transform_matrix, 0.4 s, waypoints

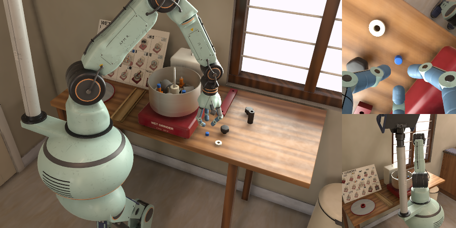R 306 -320 75, -1 0 -100, -1 100 0, 28, tips 0 -21 146, 19 11 146, -19 11 147. Base. Camera -765 -689 979, 71 36 -61, 44 -90 -2
matrix: -1.000 -0.011 -0.008 0.306 -0.011 1.000 0.003 -0.320 0.008 0.003 -1.000 0.075; gripper: 0.028; thumb: 0.000 -0.021 0.146; index: 0.019 0.011 0.146; middle: -0.019 0.011 0.147
base: 0.000 0.000 0.000

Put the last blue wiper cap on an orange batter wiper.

matrix: -1.000 -0.019 -0.006 0.306 -0.019 1.000 0.000 -0.319 0.006 0.000 -1.000 0.014
